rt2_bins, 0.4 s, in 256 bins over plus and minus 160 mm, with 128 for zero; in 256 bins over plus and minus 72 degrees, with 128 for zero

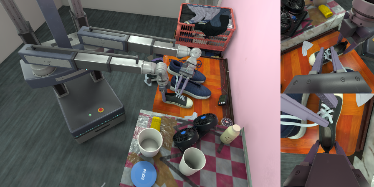R 569 413 32, 15 15 -98, 69 -72 0, 51. L 614 472 101, 34 -64 -69, -91 -41 -7, 22. Camera 1034 -57 912, -52 31 -80, 53 85 -1

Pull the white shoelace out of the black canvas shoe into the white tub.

0 128 128 128 128 128 128 123 127 129 129 120 145 147 184
